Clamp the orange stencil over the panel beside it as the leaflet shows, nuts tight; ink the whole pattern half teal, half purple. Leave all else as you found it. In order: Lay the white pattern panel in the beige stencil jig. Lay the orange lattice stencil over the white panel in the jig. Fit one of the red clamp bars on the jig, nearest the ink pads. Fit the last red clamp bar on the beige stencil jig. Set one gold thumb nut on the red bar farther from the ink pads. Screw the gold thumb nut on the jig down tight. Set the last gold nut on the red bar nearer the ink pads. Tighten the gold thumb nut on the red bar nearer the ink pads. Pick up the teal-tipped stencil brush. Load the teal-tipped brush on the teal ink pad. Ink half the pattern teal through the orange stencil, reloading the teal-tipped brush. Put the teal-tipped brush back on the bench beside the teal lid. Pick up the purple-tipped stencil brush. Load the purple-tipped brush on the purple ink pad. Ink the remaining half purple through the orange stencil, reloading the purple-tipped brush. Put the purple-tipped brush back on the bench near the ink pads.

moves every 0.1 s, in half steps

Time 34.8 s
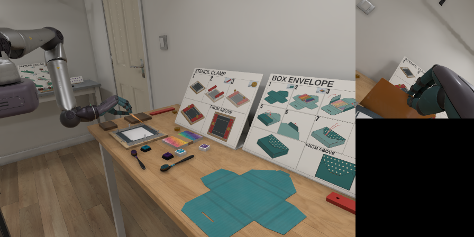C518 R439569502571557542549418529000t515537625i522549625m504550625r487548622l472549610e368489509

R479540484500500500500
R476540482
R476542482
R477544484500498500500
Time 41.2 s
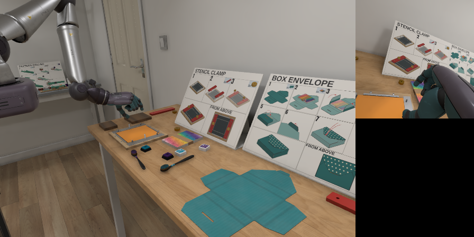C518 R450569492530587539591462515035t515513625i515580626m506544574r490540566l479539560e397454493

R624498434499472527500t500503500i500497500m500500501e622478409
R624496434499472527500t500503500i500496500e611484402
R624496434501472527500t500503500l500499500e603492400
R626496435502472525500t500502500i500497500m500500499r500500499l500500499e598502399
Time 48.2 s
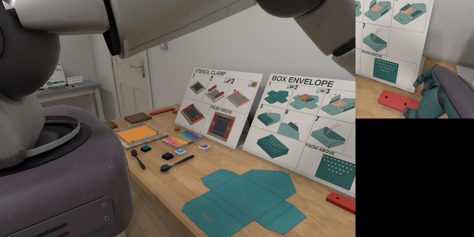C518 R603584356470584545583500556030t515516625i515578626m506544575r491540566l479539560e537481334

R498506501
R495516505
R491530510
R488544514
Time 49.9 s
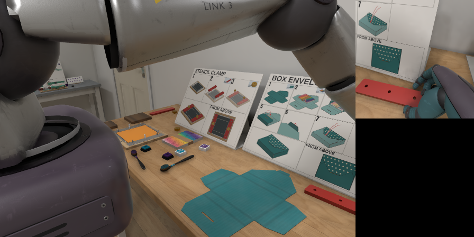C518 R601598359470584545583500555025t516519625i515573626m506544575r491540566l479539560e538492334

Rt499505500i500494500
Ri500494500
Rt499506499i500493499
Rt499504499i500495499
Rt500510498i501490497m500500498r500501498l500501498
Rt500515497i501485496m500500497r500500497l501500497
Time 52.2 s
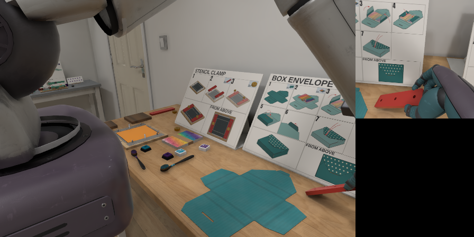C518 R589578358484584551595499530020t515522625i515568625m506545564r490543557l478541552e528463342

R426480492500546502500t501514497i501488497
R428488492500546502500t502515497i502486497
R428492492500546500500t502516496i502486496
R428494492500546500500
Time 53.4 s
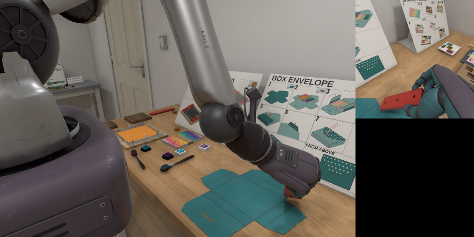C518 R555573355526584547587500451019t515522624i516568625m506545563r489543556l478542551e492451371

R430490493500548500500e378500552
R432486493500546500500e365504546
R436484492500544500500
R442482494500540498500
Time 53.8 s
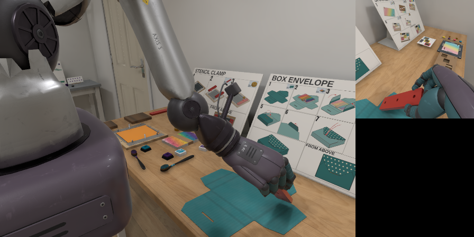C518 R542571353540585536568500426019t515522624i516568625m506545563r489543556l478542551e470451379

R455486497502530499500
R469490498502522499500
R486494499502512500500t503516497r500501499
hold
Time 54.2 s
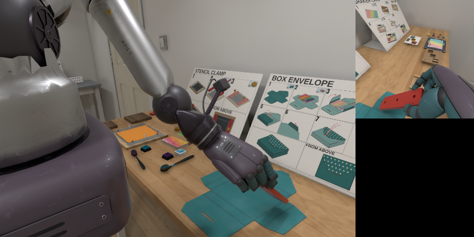C518 R536569353545584530556500417019t515522624i516568625m506545563r489543556l478542551e452454382

hold
hold
hold
hold
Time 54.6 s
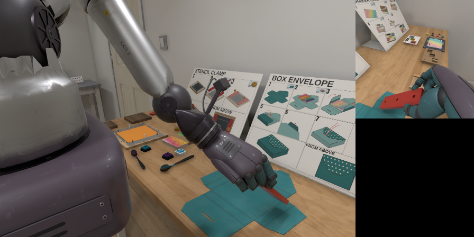C518 R536569353545584530555500417019t516522625i516568625m506545563r490543556l478542551e451454382

hold
R499500496
R501500494
hold
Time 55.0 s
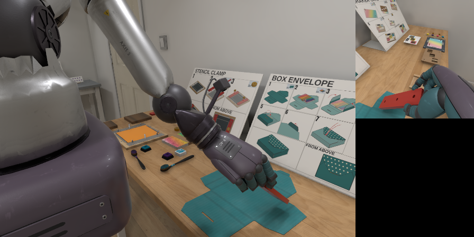C518 R536569353545584530555500417019t516522625i516568625m506545563r490543556l478542551e451454382

hold
hold
hold
B500502500
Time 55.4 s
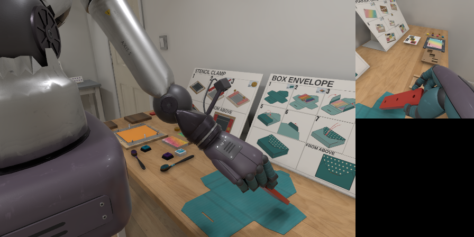C518 R536569353545584530555500417019t516522625i516568625m506545563r490543556l478542551e452454382

B501506500
B502512500
B503519500
B503525500
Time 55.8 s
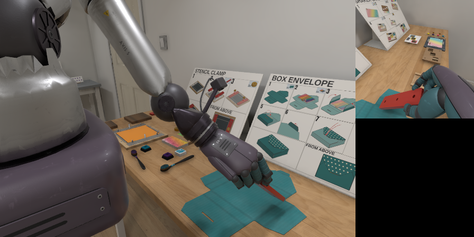C518 R534569357545584530555500417019t516522625i516568625m506545563r490543556l478542551e450454386

B504531500
B505536500
B506542500
B506546500
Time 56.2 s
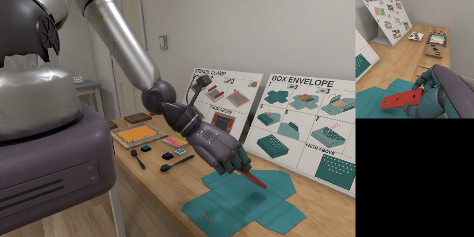C518 R527569371545584530555500417019t516522625i516568625m506545563r490543556l478542551e443454400

B507551500
B508555500
B508558500
B508561500
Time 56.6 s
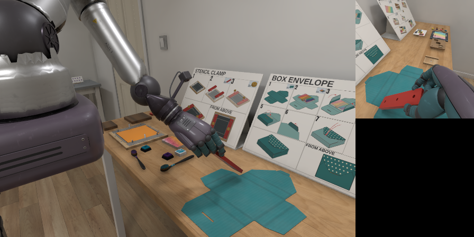C518 R517569393545584530555500417019t516522625i516568625m506545563r490543556l478542551e433454422

B509564500
B509566500
B509567500
B509568500
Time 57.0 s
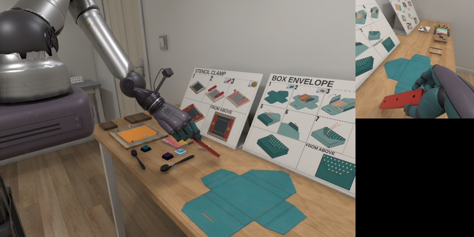C518 R504569419545584530555500417019t516522625i516568625m506545563r490543556l478542551e420454448

B510568500
B510568500
B509567500
B509565500
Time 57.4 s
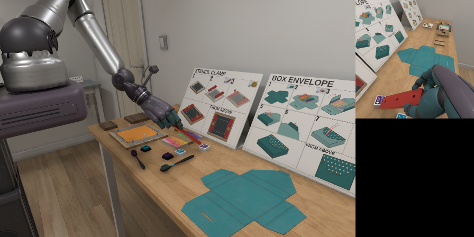C518 R491569446545584530555500417019t516522625i516568625m506545563r490543556l478542551e407454475

B509562500
B508559500
B507556499
B507553499
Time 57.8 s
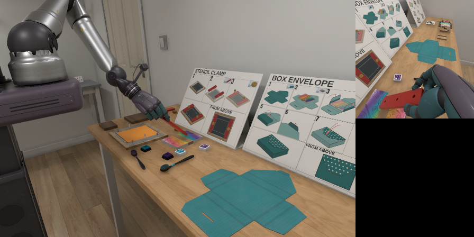C518 R481569467545584530555500417019t516522625i516568625m506545563r490543556l478542551e396454499

B507549500
B506544501
B505539500
B505533500
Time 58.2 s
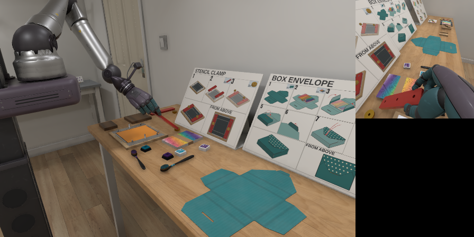C518 R471569488545584530555500417019t516522625i516568625m506545563r490543556l478542551e387454517

B504527500
B503521500
B502515500
B501509500
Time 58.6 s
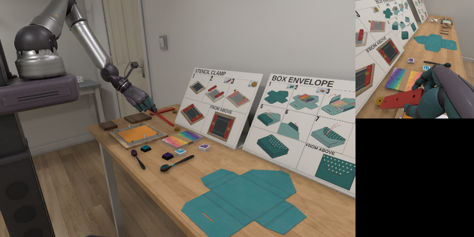C518 R467569497545584530555500417019t516522625i516568625m506545563r490543556l478542551e383454526

hold
hold
R497506487
R493514480
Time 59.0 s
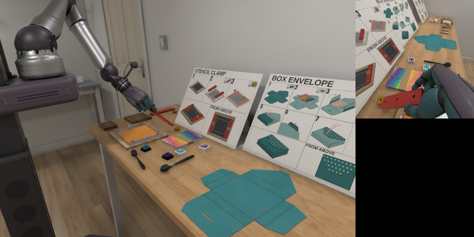C518 R467569497545584530555500417019t516522625i516568625m506545563r490543556l478542551e383454527

R487530462
R483544446
R478558433t500516496i501486497
R474566430
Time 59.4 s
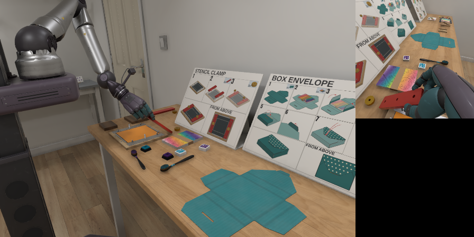C518 R464576489545584530555500417019t516522625i515568625m506545563r490543556l478542551e395458528

R476564440t500511497i501491498
R482554456t501507499i501493499
R490540473m500500501r500499501
R496526484t501507499l501499501
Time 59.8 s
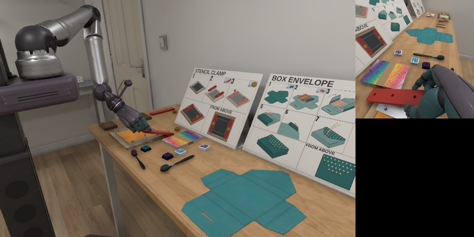C518 R461586481545584530555500417020t516522624i515569626m506545563r490543556l478542551e406470531

Rr500499502
Rm500500501
R500500498
hold
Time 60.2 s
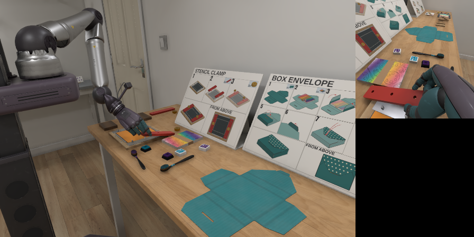C518 R461588480545584530555500417020t516522624i515569626m506545564r490542558l478541552e407472531

hold
hold
R498500501503500497500e486508507
R495500505506502493500e477514509
R490500514512504486500
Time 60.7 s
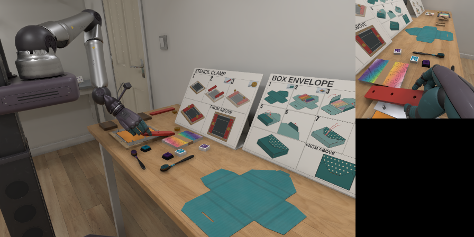C518 R460588481547582531555501416020t516522625i515569626m506545564r490542558l478541552e405473532

R486502521516508479500
R483504525518508476500
R483504525518508476500
R487504519515506481500t498508498i501491498l500500501
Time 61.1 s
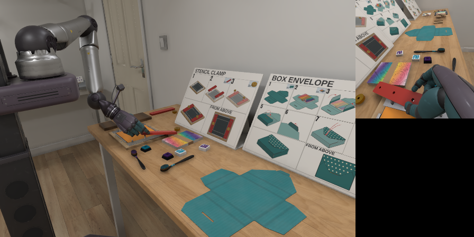C518 R458588486560571537551502414013t517527624i515565625m506545564r490542558l478541552e399478534

R490502514512504486500t499505499
Rt499504500i500495499
Rt500503500i501495499r500500499l501500499
Rt500501500i500497500r500500499l501500500
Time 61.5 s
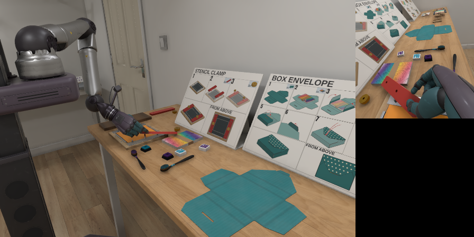C518 R457588487563567539550503413005t516532623i516559624m506545564r490542558l478541552e396481535

Rt500503499i500496499m500500501r500500501
Rt500505499i500495499r500500501
Rt500502500i500497500m500499502l500500501
Rt500502500i500497500r500500501
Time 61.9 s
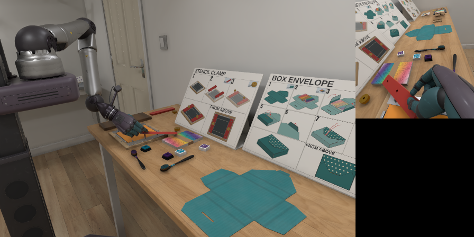C518 R457588487563567539550503413000t516535623i516555624m506544566r490542558l478541553e396481535

hold
Rt500502500m500500501l501500501
Rt500502500i500498500m500500501r500499501
Rt500502500m500500501l501499501
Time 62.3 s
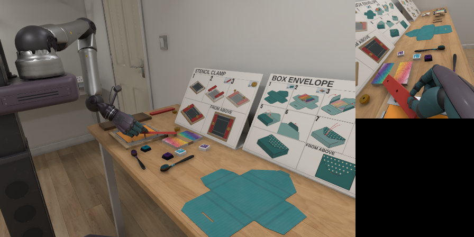C518 R457588487563567539550503413000t516537623i517554624m506544567r490542560l479541554e396481535

Ri500498500m500500501
Rt500502500i500497499
Rt500502500
Rt500504499i501496499m500500499
Rt499500502i499501502m500500507r500499506l500499505
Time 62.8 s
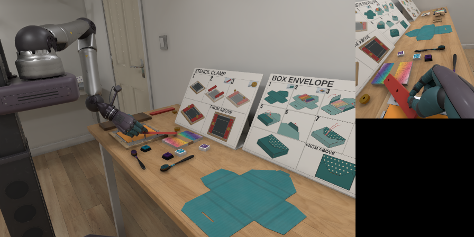C518 R457588487563567539550503413000t516539623i517551624m506544568r490541560l479540555e396481535

Rt499498502i499503502m500500503r500499503l500499503
Rt499483501i498520501r500500502
Rt500478500i499522500m500500502r500500502l500500502
Rt500482499m500500502
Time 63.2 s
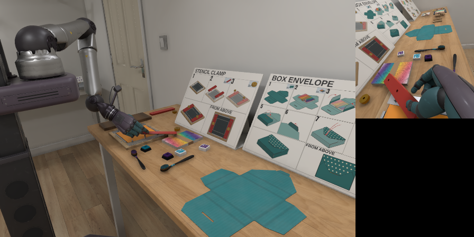C518 R457588487563567539550503413015t515526625i515567626m507544572r490540564l479539558e396481535

Rt500493500i500508500m500500502
Rm500500501
Rt500501500
Rt500501500
hold
R499496498
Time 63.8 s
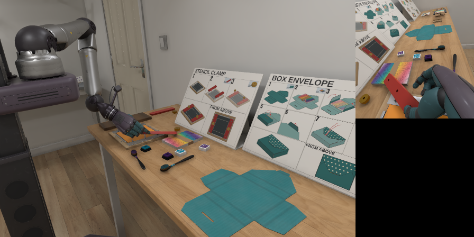C518 R457588487563567539550503413025t515519624i515575626m507543574r490540566l478539560e396481535

R499492498t500499500i500501500
R500486498t500494500i500505500
R500478498500502500500
R502472499499506504500i500504500
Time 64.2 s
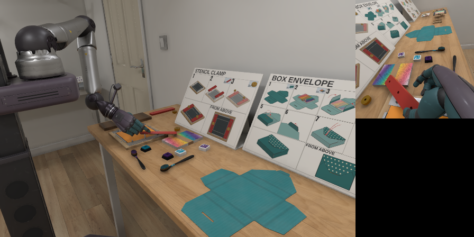C518 R458586487563567538549503413032t515514624i515579626m507543574r490540566l478539560e396478534

R504468501498512508500
R509470504497520514500
R513476505496526517500
R516482508495532519500
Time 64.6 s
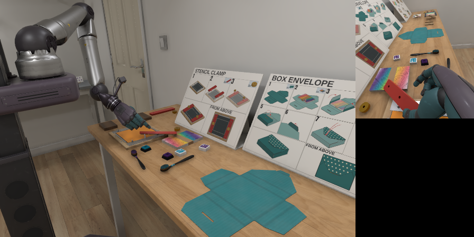C518 R459581488562573529538504408034t515513624i515580626m507543574r490540566l478539560e398466531

R516486512493536519500
R515488514494538517500
R515490514494538517500
R516490510492538516500
